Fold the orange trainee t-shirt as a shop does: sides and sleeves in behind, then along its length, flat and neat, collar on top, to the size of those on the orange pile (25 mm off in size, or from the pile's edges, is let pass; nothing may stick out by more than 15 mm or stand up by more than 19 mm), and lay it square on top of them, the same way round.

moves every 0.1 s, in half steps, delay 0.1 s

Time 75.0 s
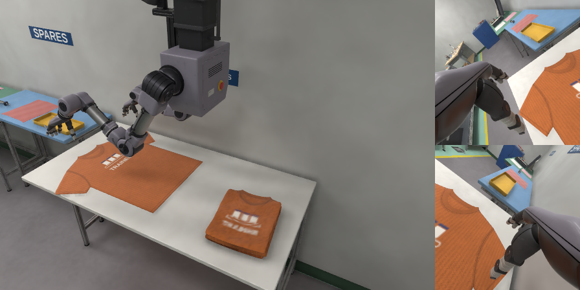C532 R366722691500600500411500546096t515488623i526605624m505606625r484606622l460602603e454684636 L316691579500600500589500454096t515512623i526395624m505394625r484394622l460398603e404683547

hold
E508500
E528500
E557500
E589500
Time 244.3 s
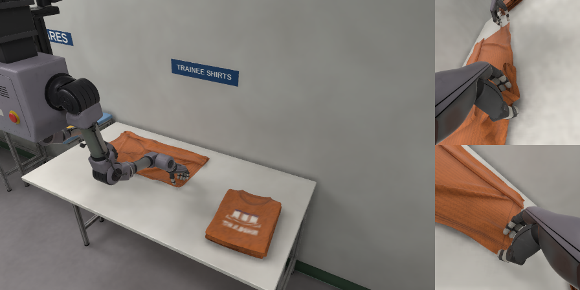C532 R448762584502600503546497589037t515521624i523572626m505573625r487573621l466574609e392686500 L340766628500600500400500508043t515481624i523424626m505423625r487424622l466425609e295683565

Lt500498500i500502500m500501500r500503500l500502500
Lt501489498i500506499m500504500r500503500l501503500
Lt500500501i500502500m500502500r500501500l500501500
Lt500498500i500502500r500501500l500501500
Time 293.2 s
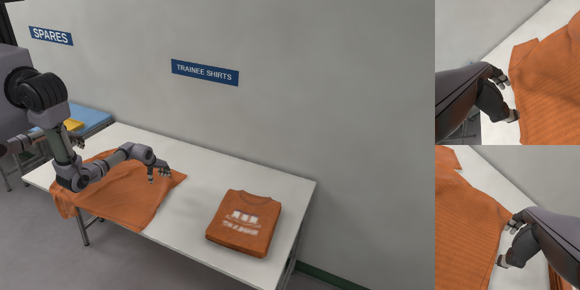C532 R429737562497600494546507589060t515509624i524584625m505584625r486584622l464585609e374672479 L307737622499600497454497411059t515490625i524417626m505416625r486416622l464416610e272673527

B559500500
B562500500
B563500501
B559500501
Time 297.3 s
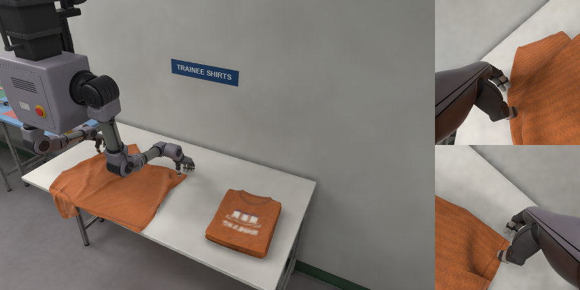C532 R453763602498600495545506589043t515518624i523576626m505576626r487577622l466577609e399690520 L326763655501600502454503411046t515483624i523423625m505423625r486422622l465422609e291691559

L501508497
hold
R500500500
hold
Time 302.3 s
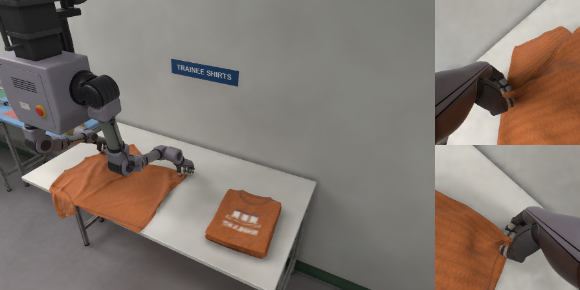C532 R454767602498600496545504589023t515530623i522566625m505568625r488564622l468565609e400690520 L326767656501600503454504411013t515464623i522437624m505435625r488439622l469438610e293691560

Rt500496501i500503500r500505500l499505500 L498506495r499493500l499493500
Rt500496501i500503501 Lt500511502i500495501m500497501
Rt500495501i500504501m500500501 Lt499510502
R498506495t500499501i500501501m500498501r500498500l500498500 Lt499508502i500499501m500501500r500501500l500501500
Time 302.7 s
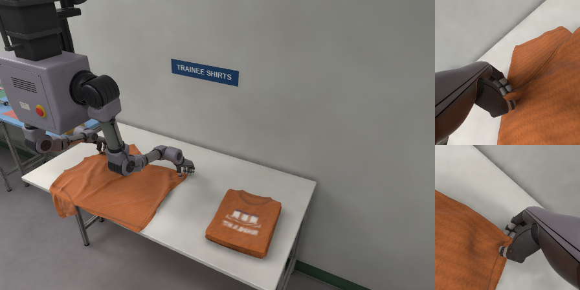C532 R454767602498600496545504589025t515528624i522566625m505568625r487569622l467569609e400690521 L326767656501600503454503411023t516470623i522432625m505432625r487432622l467431610e293691561

Rt500506499i500499500m500499500r500495500l501495500 L497508493m500502500r500502500
Rt501514497i500495499m500497499l501495500 Lt500499500i500502499r500503500l501504500
Rt501516496i499493499m500497499r500496500l501496500 L497508493t500493498i500505498m500503499r501506500l501506500
Rt502518494i499490498m500495499 Lt501487497i499508498m500504499
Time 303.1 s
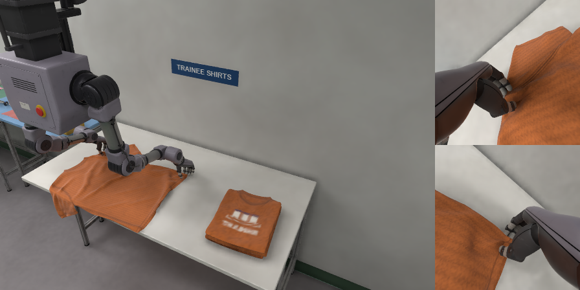C532 R454767602498600496545504589016t516535623i522564624m505566625r488564622l468565609e400690521 L326767655501600503454503411023t515471624i522433625m505433626r488434622l468433610e292691560

Rt501514495i499492498m500495499r500497500l501497500 Lt502480494i499510498m500505498
R498506496t501514494i499491497m500494498r500497500 Lt503477491i499512497m500506498
Rt501511496m500495499r500497500l501497500 Lt502481492i499511497m500506498r500502500l500502500
R497506497t501508497i500494498m500496499 Lt502486494r500503500l501502500
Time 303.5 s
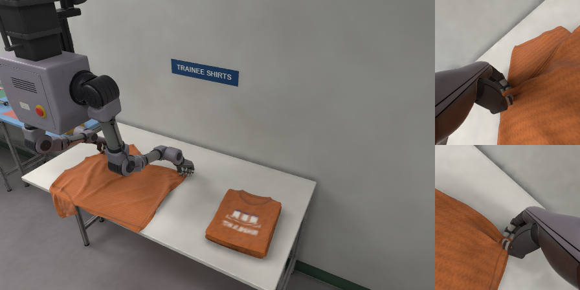C532 R454768602498600496545504589001t516545620i522559624m505562624r488561622l469562609e400690521 L326768655501600503454503411002t516456620i522440624m505438624r488438622l469437610e292691560

Rt501505499i500495499r500498500l500498500 L498506496t501489495i499508497m500504499l501503500
Rt501502500i500496500m500498500r500498500l500498500 Lt501492497i499507498r500503500
R498508496t501499501i500498500m500499500 Lt500497499i500504499m500503500l500502500
Rt501504499i500496499m500497500r500498500l500498500 Lt501492497i499507498m500504499
R498508495t501504499 Lt501491497
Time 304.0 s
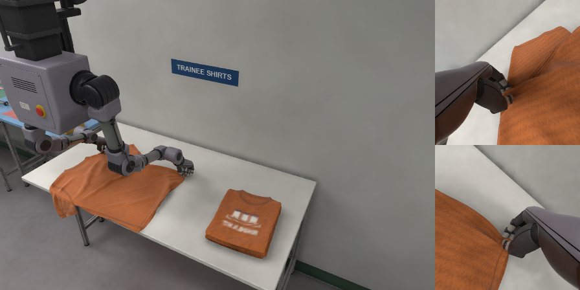C532 R454768602498600496545504589001t515543621i521558624m505560624r488557622l470558609e400690521 L326767655501600503454504411002t516457621i522441624m505439624r488443622l470441610e292691560

Rt502511495i499493498m500496499 Lt502483493i499511496m500506498l500501500
R498506495t503517492i499490496m500494498r500499500l500499500 Lt502482492i499512496m500507498
Rt503520491i499488496m500493498 Lt502481491i499513495r500501500
Rt503520490r500499500 Li499514495l500501500
Ri499487495l500499500 Lt502481491m500508497
R498508495t504521490i499486495m500493497r500498500 L498506496r500501500
Rl500499500 Lt502480490i499515495l500501500
Rm500492497l500499500 Lr500501500
R498506495l500499500
Rt504522489l500499500 Lm500508497r500501500
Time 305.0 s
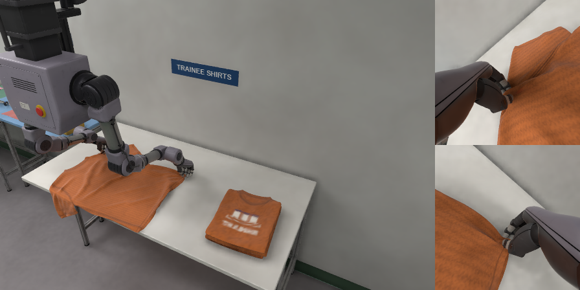C532 R454767602498600496545504589000t515545622i521558625m505559625r489554622l470555609e400690520 L326767655502600503454504411001t516456621i522441625m505440625r489445622l470444610e292691560

Ri499485494r500499500l500499500 Li499515494l500501500
Lt502479490
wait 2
R498498496 L498498496m500509497
R500488496 L498488496i499516494
R503476497 L500476500498500501500r500501500
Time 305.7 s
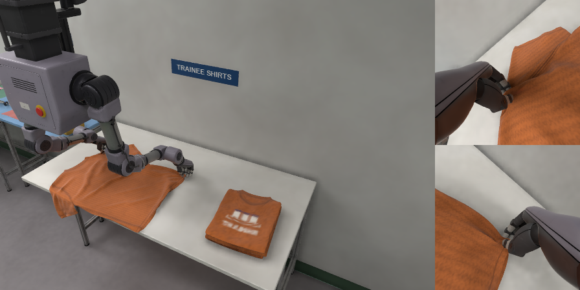C532 R454766601498600496545505589000t515545622i521558625m505559625r489553622l470555609e400690520 L326766655501600503454503411001t516456621i522440625m505441625r489445622l470444610e292691560

R506468499502500499500 L502468504498500501500t502478489m500509496l500501500
R506464499m500491497 L501464502
R507462495 L498462501498500501500
R508460494 L499460503i499517494
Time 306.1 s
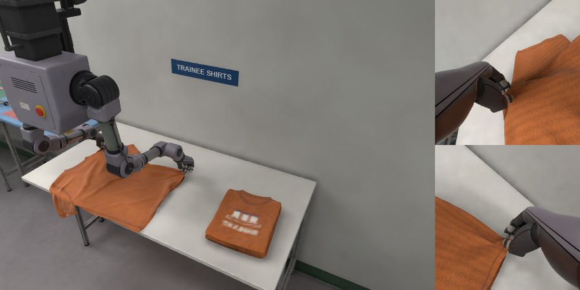C532 R455759601498600497546504589000t514545621i521558625m505559625r489553622l470555609e399691517 L326759655501600502454502411000t516456622i522440625m505441625r489446622l470445610e291691558

R511458495502500499500l500499500 L502458505498500501500
R513458494 L502458505r500501500
R513458494 L501456506498500501500m500509496
R515458494502500499500 L501456506t503477489l500501500
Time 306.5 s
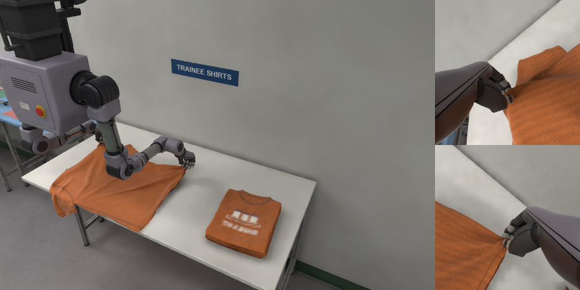C532 R457749599499600498546503589000t514545621i521558625m505559625r489553622l470554609e400691514 L326749656500600501454501411001t516456622i522440626m505441625r489447622l470445610e290691558

R516460491 L501458508i499517493
R517462488 L501458508498500501500
R516464491 L500460509
R516466491502500499500 L500464509
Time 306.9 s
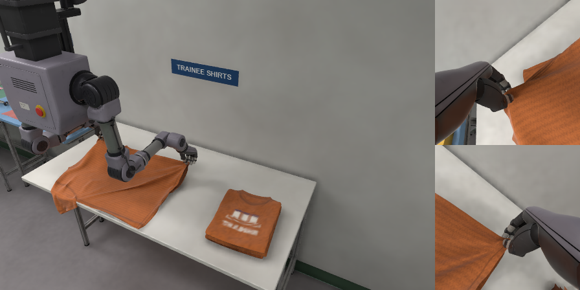C532 R461741597499600498546502589000t514545621i521558625m505559625r489553622l470554609e403691511 L326740657500600500454500411000t516456622i522440626m505441625r489447622l471446610e289691560

R515470489 L501470508
R513476490 L501472506
R511480495 L501478506
R505490498 L500488504
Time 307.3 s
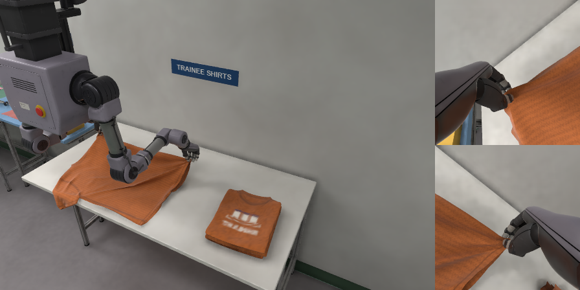C532 R463735595500600499546501589000t514545621i521558625m505559625r489553622l470554609e406691508 L326734659500600500454500411000t516456622i522440626m505441625r489447622l471446610e289691562

hold
R502500499
L500500500
hold
hold
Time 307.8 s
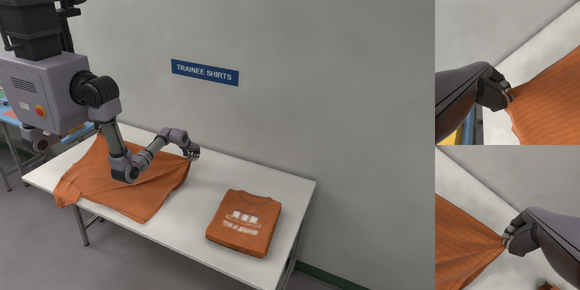C532 R464735595500600499546501589000t514545621i521558625m505559625r489553622l470554609e407691508 L326734659500600500454500411000t516456622i522440626m505441625r489447622l471446610e289691562

hold
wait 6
R497500493 L494504492
R494502485 L489508481497500499500
R488504479 L485512472
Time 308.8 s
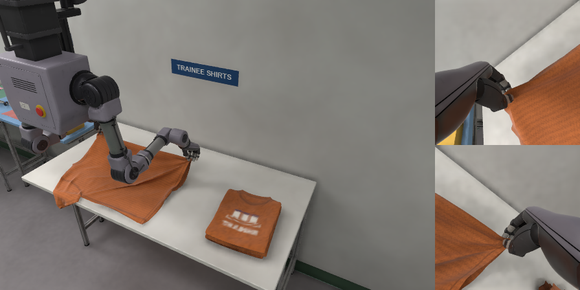C532 R463735594500600499546501589000t514545621i521558625m505559625r489553622l470554609e406691507 L325735657500600499454499411000t516456622i522440626m505441625r489447622l471446610e287691560

R488504477502500499500 L484516468498500501500
R488504479 L483522466
R488508477 L483524466498500501500
R487508482 L484528468496500502500
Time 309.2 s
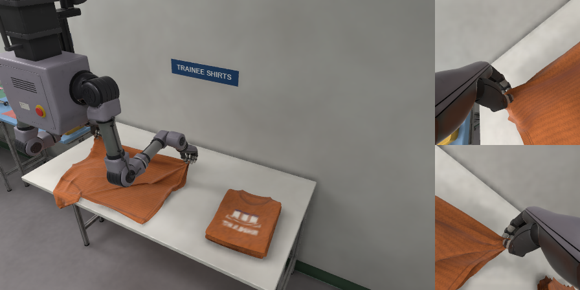C532 R460736589500600500546500589000t514545621i521558625m505559625r489553622l470554609e404690501 L322739650499600498454498411000t516456622i522440626m505441625r489447622l471446610e283690554

R486508484 L484532468
R488508483 L486538469
R488510483 L485540472498500501500
R488510488 L488544473
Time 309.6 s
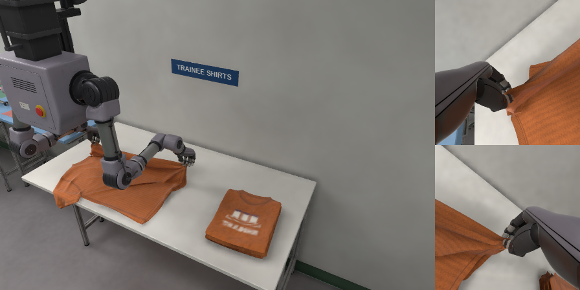C532 R458738585500600500546500589000t514545621i521558625m505559625r489553622l470554609e401690497 L318747643499600496454496411000t516456622i522440626m505441625r489447622l471446610e281689548

R488512492 L489542476
R490512493 L491542480
R491510495 L493540484498500501500
R492508497 L494534487
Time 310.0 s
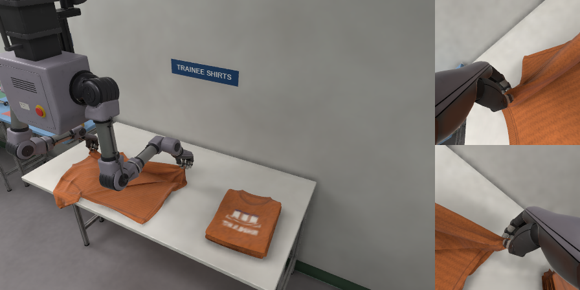C532 R455740584500600500546500589000t514545621i521558625m505559625r489553622l470554609e399690496 L316756638498600495454495411000t516456622i522440626m505441625r489447622l471446610e281688545

R495508498 L496528491
L498516495t501484493i499513495m500507497r500498500l500498500
Lt500499499i500506498m500502499r500495500l499495500
L500500500t499509502i500500499m500499500r499493500l499493500
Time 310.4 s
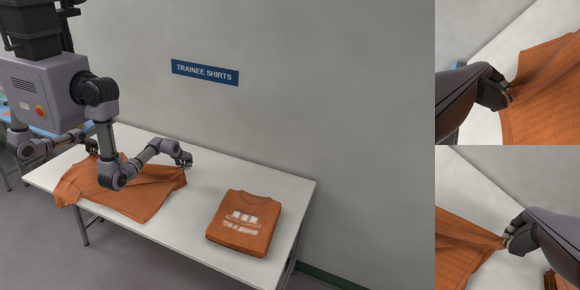C532 R455742584500600500546500589000t514545621i521558625m505559625r489553622l470554609e398690496 L316760637498600495454495411001t516457622i522440626m505441625r489445622l470444610e281688545

Lt499511502i500499500
R500500500 Lt499511502m500498500l499496500
Lt499506501r500498500
Lt500504500i500497500m500497500r500496500l499496500
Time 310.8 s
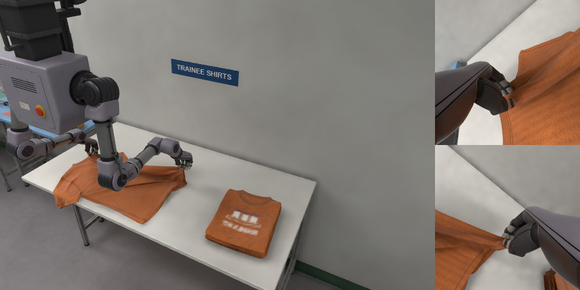C532 R455742584500600500546500589000t514545621i521558625m505559625r489553622l470554609e398690496 L316760637498600495454495411014t515468624i522439626m505439625r488440622l469438610e281688545

Lm500497500
Lt500501500
Li500498500
Lt500503500i500497500m500497500r500497500l499497500
Li500497500
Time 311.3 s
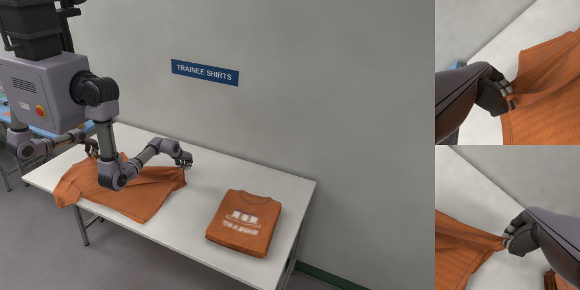C532 R455742584500600500546500589000t514545621i521558625m505559625r489553622l470554609e398690496 L316760637498600495454495411019t515470624i522436625m505436625r488436622l468435610e281688545

hold
Lm500499500
Lt500503500i500497500m500497500r500497500l499497500
Lm500497500
hold
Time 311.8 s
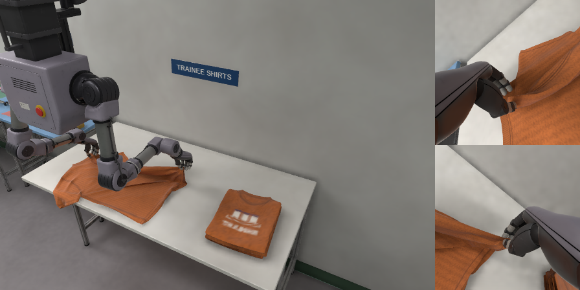C532 R455742584500600500546500589000t514545621i521558625m505559625r489553622l470554609e398690496 L316760637498600495454495411026t515474624i522433625m505433625r487432622l467431610e281688545

Li500499500
hold
hold
L500484500501500502500t500503500i500497500m500497500r500497500l500498500
L501466502t500502500i500498500m500498500r500498500l500499500
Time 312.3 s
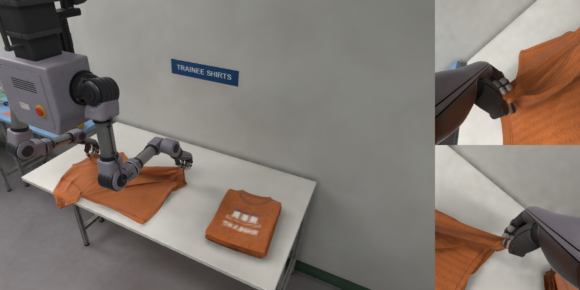C532 R455742584500600500546500589000t514545621i521558625m505559625r489553622l470554609e398690496 L316759637498600495454495411030t515476624i522431625m505430625r487430622l467429610e281688544

L503454501t500505500i500495500m500495500r500495500l499496500
L503452503t500501500i500499500m500499500r500499500l500499500
L505458507t500504500i500496500m500496500r500496500l499496500
L513464510t500501500i500499500m500499500r500499500l500499500
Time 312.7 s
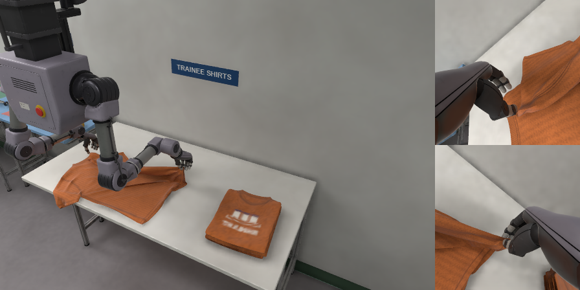C532 R455742584500600500546500589000t514545621i521558625m505559625r489553622l470554609e398690496 L316749638497600495455495411037t515479624i523427625m505427625r487427622l466426610e280688543

L531470517t500505500i500495500m500495500r500495500l499495500
L550474524t500501500i500499500m500499500r500499500l500499500
L567478532t500504500i500496500m500496500r500496500l499496500
L574482535t500503500
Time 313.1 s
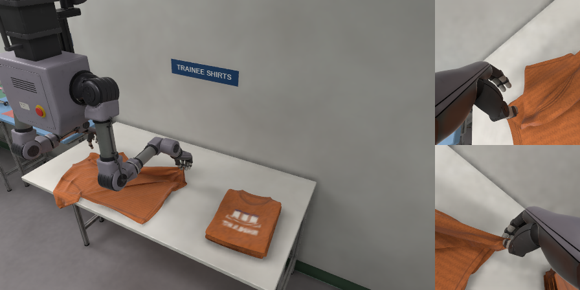C532 R455742584500600500546500589000t514545621i521558625m505559625r489553622l470554609e398690496 L326743643497600495455495411044t515482624i523424625m505423625r487423622l466423610e291690547

L571490532
L565498528
L560504526
L556506523
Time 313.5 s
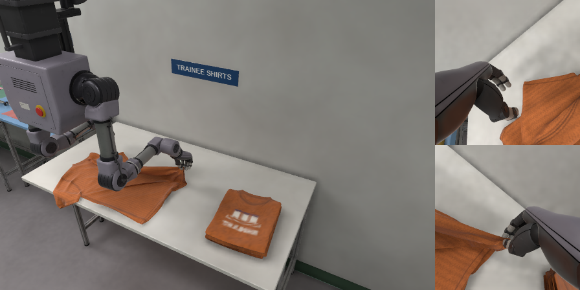C532 R455742584500600500546500589000t514545621i521558625m505559625r489553622l470554609e398690496 L341742649497600495454494411049t515485624i523421625m505421625r486421622l465421610e306690554

L549508522
L546512519
L540514515
L532512512
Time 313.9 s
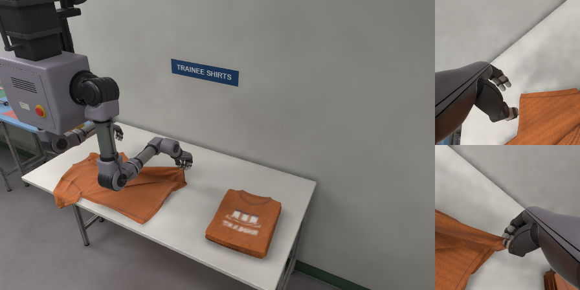C532 R455742584500600500546500589000t514545621i521558625m505559625r489553622l470554609e398690496 L351745653497600495454494411049t515485624i523421625m505421625r486421622l465421610e315689559

L518506507
hold
hold
hold
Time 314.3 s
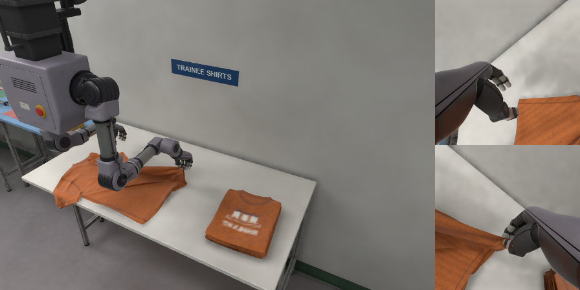C532 R455742584500600500546500589000t514545621i521558625m505559625r489553622l470554609e398690496 L353745654497600495454495411049t515485624i523421625m505421625r486421622l465421610e316689560

hold
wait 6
L499508498500506500500t500497500i500502500m500502500r500502500
L501516497502510499500t500496500m500501500r500503500l501503500
L500522496502514499500t501488498i500506499m500503499
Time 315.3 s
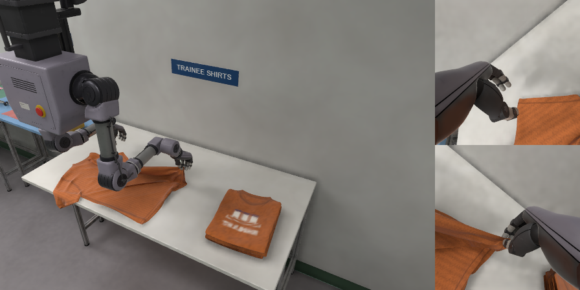C532 R455742584500600500546500589000t514545621i521558625m505559625r489553622l470554609e398690496 L353746654497600496452495412047t515484624i523422625m505422625r486422622l465421610e316689560

L502524495500516500500t500499500i500501500m500501500l500501500
L503528497500518500500m500502500l500501500
L503528497500520500500i500499500
L501528497500522500500
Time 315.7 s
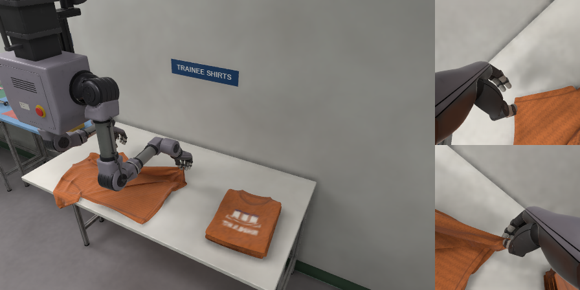C532 R455742584500600500546500589000t514545621i521558625m505559625r489553622l470554609e398690496 L353752653497600496441495419042t515481624i523424625m505424625r487424622l466423610e313690562

L501530497499522498500
L501530497499522498500
L501528497500520500500
L501526497500518500500
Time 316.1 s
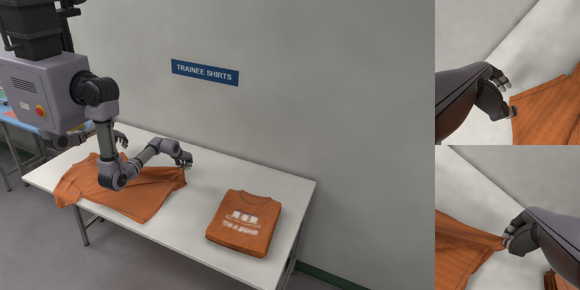C532 R455742584500600500546500589000t514545621i521558625m505559625r489553622l470554609e398690496 L353759653496600497429495430042t515482624i523425625m505424625r487424622l466424610e311690565

L500522500500518500500
L500518500500516500500
L500514500500512500500
hold
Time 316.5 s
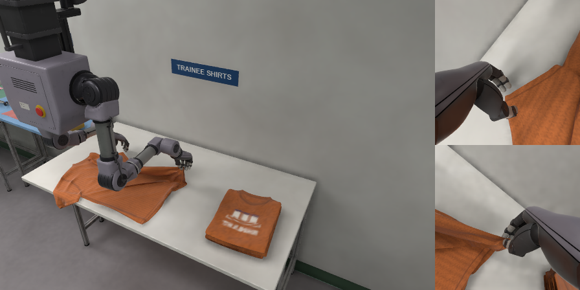C532 R455742584500600500546500589000t514545621i521558625m505559625r489553622l470554609e398690496 L354763652496600497421495439042t515482624i523425625m505424625r487424622l466424610e310690569

L500504500
hold
hold
hold
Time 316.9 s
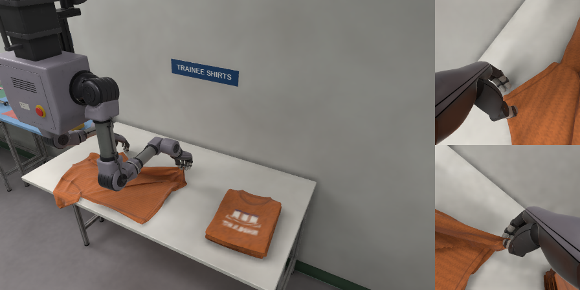C532 R455742584500600500546500589000t514545621i521558625m505559625r489553622l470554609e398690496 L354764652496600497420495441042t515482624i523425625m505424625r487424622l466424610e310690569

L500502500
L500510500
L500516500
L500516500
L500516500
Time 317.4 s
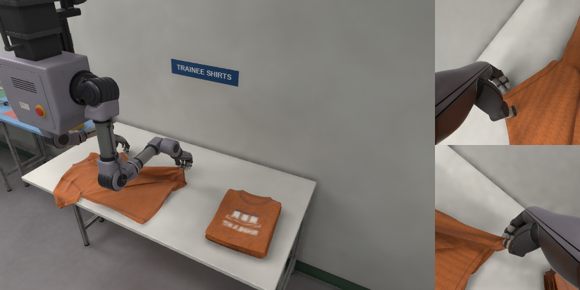C532 R455742584500600500546500589000t514545621i521558625m505559625r489553622l470554609e398690496 L353767652496600497420495440042t515482624i523425625m505424625r487424622l466424610e310690570

L500514500
L497514499
L497510497i500497501m500497501
L496508495m500496501
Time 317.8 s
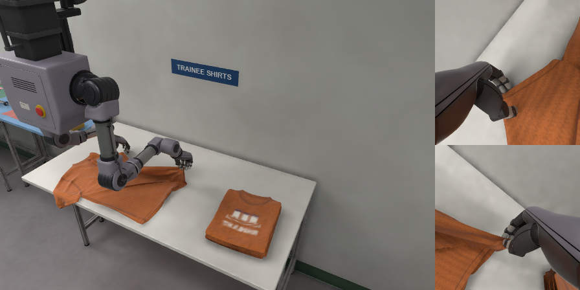C532 R455742584500600500546500589000t514545621i521558625m505559625r489553622l470554609e398690496 L354767653497600498420496441040t515482624i523427624m505427624r487424622l466424610e310689570

L496506495i500496501m500496501
L497506497i500495501m500496501
Li500496501
Li500495501m500497501
L499504498
Li500495501
L499506498i500495501
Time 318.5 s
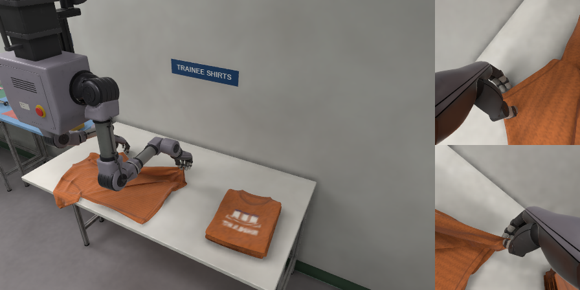C532 R455742584500600500546500589000t514545621i521558625m505559625r489553622l470554609e398690496 L354767653497600498420496441043t515482624i523425625m505423625r487424622l466424610e310690570

Lm500498501
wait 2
Lt500498500i500500501m500502500r500502500l500502500
L499506498t501495500i500503500m500501500r501506500l501505500
Lt501487498i499507499m500504499l501506500
Lt502477495i499512497m500507498r500506500l501505500
Lt502471491i499517496m500510498l501504500
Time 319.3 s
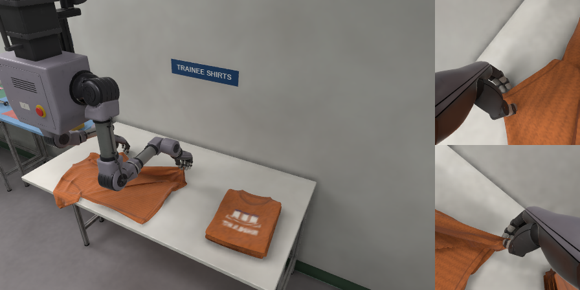C532 R455742584500600500546500589000t514545621i521558625m505559625r489553622l470554609e398690496 L354767653497600498420496440026t516470623i522431625m505428625r487430622l467430610e310690570

Li499514496m500509498r500504500l501504500
L499502498t501491497i499508498m500506499r500505500l501505500
L500502500t500503502i500502500m500503500r501506500l501505500
L500504500t499507504i500501501m500500501l501505500
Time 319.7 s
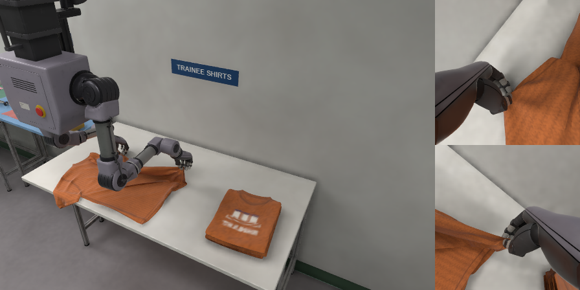C532 R455741584500600500546500589000t514545621i521558625m505559625r489553622l470554609e398690496 L353768652496600497420495440001t517454618i522440623m505436623r488436622l468435610e310690570

Lt499509504i500499501r500504500
L499506498t499508504i500498502m500499502r500503500l501503500
Lt499507503i500497502r500503500
Lt499507502r500501500
Lt499508502i500494501m500497501r500497500l499497500
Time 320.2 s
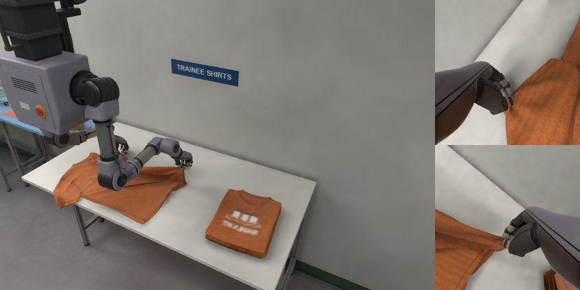C532 R455742584500600500546500589000t514545621i521558625m505559625r489553622l470554609e398690496 L354768653496600498420495440007t516461622i521442624m505438624r488441622l469439610e310689571

Lt499511502i501492501m500496501r499493500l499494500
L498506495t500511502i501491501m500495501r499492500l499494500
L498506495t500511502i501492502m500495501l499495500
Lt500510502i501494502m500496501
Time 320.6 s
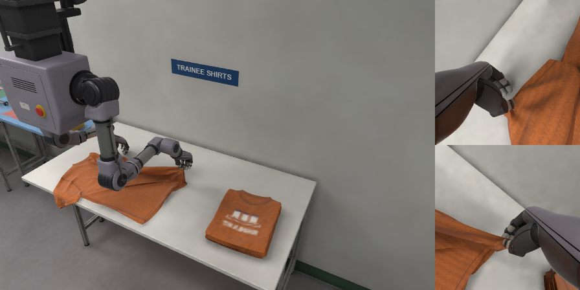C532 R455742584500600500546500589000t514545621i521558625m505559625r489553622l470554609e398690496 L354767653496600498420495440020t515470624i522436624m505434625r487433622l468433610e310689570

Lt500506501i500497501m500499501r500502500l500500499
L498506496t500504501i500497501
Lt500498501i500500501m500502501r500503500l501503500
Lt500498500i500499500m500501500r500504500l501504500
Lt501487497i500505499m500503499r500505500l501505500
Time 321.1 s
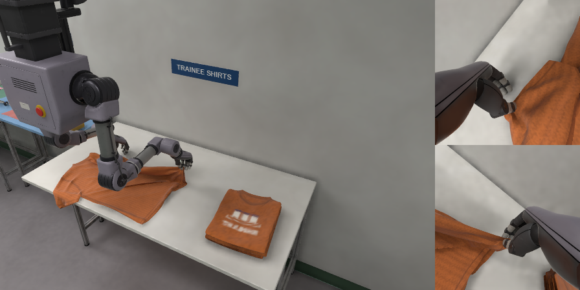C532 R455742584500600500546500589000t514545621i521558625m505559625r489553622l470554609e398690496 L354767653496600498420495440024t515473625i522435625m505434626r488435622l468434609e310689570

Lt502477493i499511497m500507498r500505500l501505500
L498506496t502479493i499511497m500506498
Lt502479491i499512496m500507498
Lt501488495r500502500l500502500
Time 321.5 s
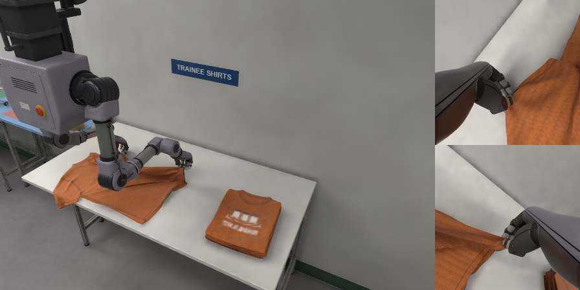C532 R455742584500600500546500589000t514545621i521558625m505559625r489553622l470554609e398690496 L354768652496600497420495440000t516454619i521443623m505440624r488440622l469439609e310690570

L499504498t501493497i499506498r500502500
Lt501499500i500505499r500503500l501503500
L500506500t501503502i500503500m500500501r500503500
Lt501506503i500501500m500499501
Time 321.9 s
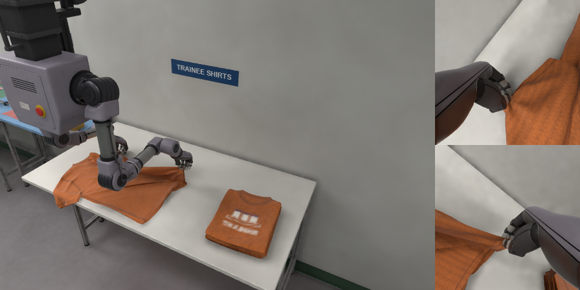C532 R455742584500600500546500589000t514545621i521558625m505559625r489553622l470554609e398690496 L354768653496600497420495440000t515452619i521445623m505443623r488443622l470442609e310689570

L499506498t501507503i500499501m500499501l500501500
Lt501503502i500500501r500501500l500501500
L499504498t501500501i500501500m500500501
Lt502493498i500504499m500502500
Lt503484493i499509496m500505498r500501500l500501500
L499506498t503483492i499511496m500506498
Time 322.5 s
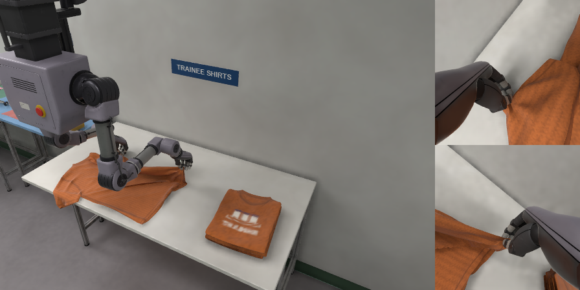C532 R455742584500600500546500589000t514545621i521558625m505559625r489553622l470554609e398690496 L354768653496600497420495440000t515453620i521446624m505443624r489445622l470444609e310689570

Li499512495r500502500l500502500
Lt504485492m500505498
Li499512495m500505498r500502500l500502500
Lt504485492
hold
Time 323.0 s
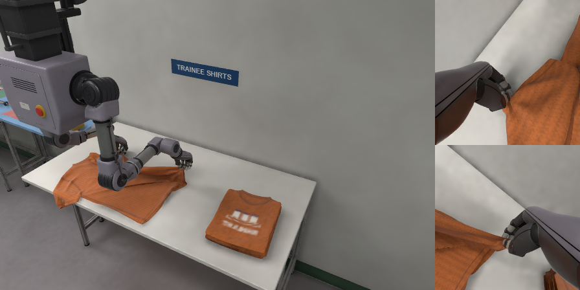C532 R455741584500600500546500589000t514545621i521558625m505559625r489553622l470554609e398690496 L354768653496600497420495440000t514450619i521447624m505445624r489448622l471447609e310689571

Li499513495m500505498
hold
Lt505484492
Lm500506498r500501500l500501500
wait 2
L497496497506500493500
L495492493510500487500t504489495i499509496m500504498r500499500l500499500
L496486495t502505502i500501499m500498500r499493500l499495500
